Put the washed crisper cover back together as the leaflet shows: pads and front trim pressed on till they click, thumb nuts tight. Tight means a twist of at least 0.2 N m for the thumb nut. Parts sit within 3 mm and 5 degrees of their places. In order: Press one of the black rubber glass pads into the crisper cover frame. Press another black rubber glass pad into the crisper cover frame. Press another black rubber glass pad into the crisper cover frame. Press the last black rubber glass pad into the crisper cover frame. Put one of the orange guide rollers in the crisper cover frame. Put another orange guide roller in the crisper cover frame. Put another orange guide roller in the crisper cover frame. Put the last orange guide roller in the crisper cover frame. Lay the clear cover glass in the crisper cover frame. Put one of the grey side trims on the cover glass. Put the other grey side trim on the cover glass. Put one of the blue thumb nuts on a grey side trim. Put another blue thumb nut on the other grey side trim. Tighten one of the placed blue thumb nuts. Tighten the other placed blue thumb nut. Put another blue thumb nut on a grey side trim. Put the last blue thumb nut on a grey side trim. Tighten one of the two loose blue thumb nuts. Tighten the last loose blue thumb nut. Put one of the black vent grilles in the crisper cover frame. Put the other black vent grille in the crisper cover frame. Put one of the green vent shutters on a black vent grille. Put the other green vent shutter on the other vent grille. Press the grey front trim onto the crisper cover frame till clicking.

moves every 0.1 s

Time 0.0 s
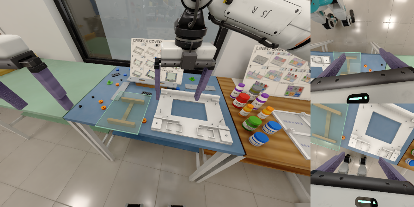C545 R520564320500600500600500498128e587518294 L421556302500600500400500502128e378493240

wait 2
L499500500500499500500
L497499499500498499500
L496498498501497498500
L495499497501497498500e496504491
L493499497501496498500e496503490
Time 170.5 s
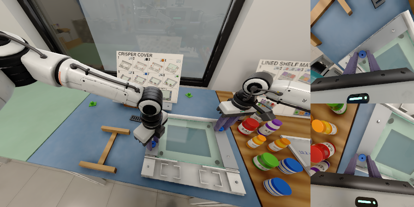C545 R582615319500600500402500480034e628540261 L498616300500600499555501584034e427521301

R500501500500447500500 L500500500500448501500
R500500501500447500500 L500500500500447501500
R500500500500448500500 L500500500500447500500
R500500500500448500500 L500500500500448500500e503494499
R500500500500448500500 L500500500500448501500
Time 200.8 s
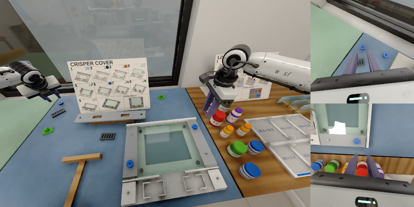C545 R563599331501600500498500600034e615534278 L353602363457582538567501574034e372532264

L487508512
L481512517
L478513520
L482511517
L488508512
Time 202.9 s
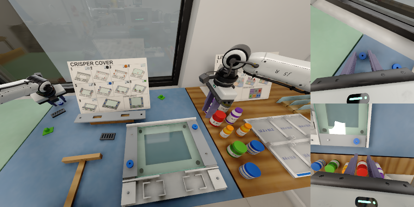C545 R563599331501600500498500600034e615534278 L342622373457582539568500574042e381542277

hold
hold
L500500500500500500474
hold
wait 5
L500488500
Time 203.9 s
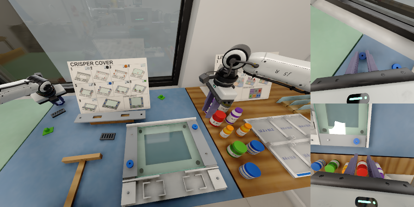C545 R563599331501600500498500600034e615534278 L342621373457582539568500574025e381542277

L500474500500499500500
Re499500500 L501460498500498500500e494479494
L503455492500495500500
L507466475499485499500
L513483460499475499500
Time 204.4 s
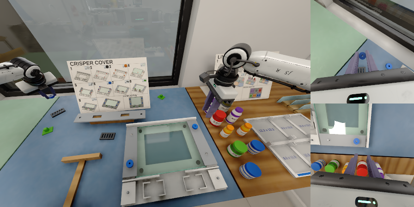C545 R563598331501600500498500600034e615533278 L344601366452582532555499584025e377532272

L519495453500469500500
L523500452499466501500
L531501456499465500500
L539501464499464500500e515495519
L546501472499465500500e523495529
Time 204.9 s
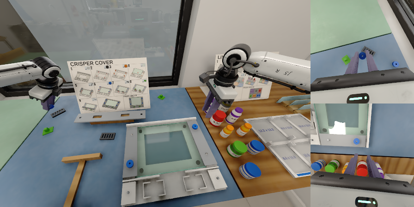C545 R563599331501600500498500600034e615534278 L361601343442582498494499600025e378530273

L551501479499466500500
L553502482499467499500
L553502484499468499500
L554502485499468499500e530505526
L554501486499468500500e530500522
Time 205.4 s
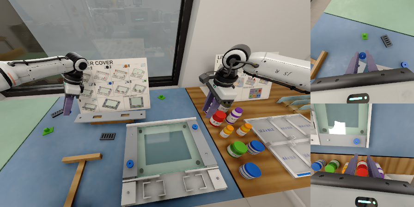C545 R563599331501600500498500600034e615534278 L390601334455582464438500578025e393531288

L553500486500469500500e527496519
L552500486500469499500e521497513
L552500485500468499500e517496510
L552501485500468499500e511499507
L552501486500469500500e504501501
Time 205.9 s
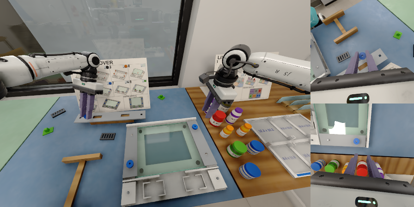C545 R563599331501600500498500600034e615534278 L419602326483582445404499529025e404530295

L553501486500469499500e499503500
L553500486500468499500e493501496
L552500485500468499500
L552500485500468499500
L552501486500468499500
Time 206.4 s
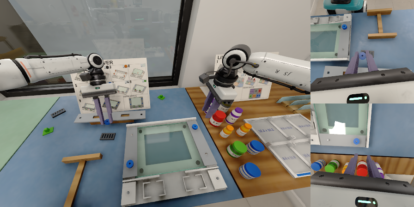C545 R563599331501600500498500600034e615534278 L448602318516582445404499471025e400530293

L553501486500468499500
L552501486501469499500
L547507488501471499500
L539515490501476499500
L523520494500486498500
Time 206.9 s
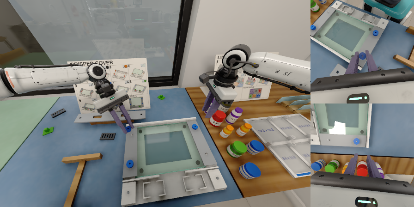C545 R563599331501600500498500600034e615534278 L472606311540582460431499428025e393532288

L509521498500494499500
L502514500
hold
hold
hold
L499503500501500499500
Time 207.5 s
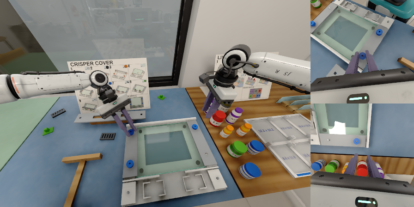C545 R563599331501600500498500600034e615534278 L473611311542582461433499426025e393535288

L498506499
L499507499
L500506500e500500500
Re500499500 L500505501e501498501
hold
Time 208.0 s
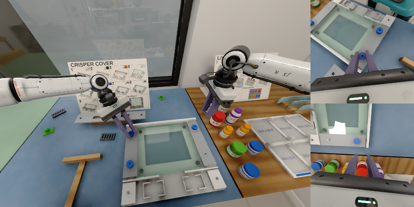C545 R563600331501600500498500600034e615534278 L473614311543582461433500426025e392536288

L499502501501499500500
hold
hold
L500500500500500500500
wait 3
L500500500500500500514
L500500500500500500509
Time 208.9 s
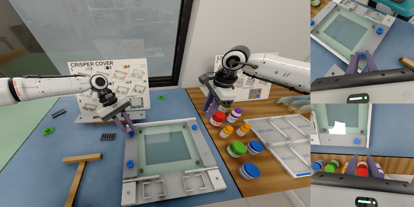C545 R563600331501600500498500600034e615534278 L473614311543582462433500425025e392536287

hold
hold
hold
hold
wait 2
L498489500
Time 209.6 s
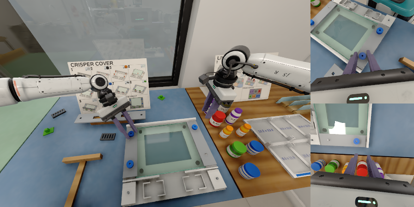C545 R563600331501600500498500600034e615534278 L473614311543582462433500426034e392536287

L493478499501499500500
L478478494501495500500
L462484489500490500508
L453492489499486499500
L450498492499484499500e466500454
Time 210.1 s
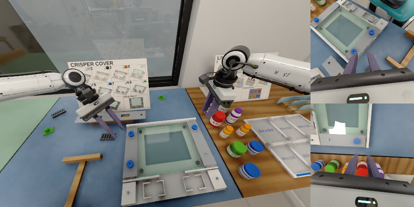C545 R563600331500600500498500600034e616534278 L458605307549582469445502417034e378533273

L449500500498483499500
L449500509498481498500
L451501518498479497500
L454501526499478496500
L457500532499477495500
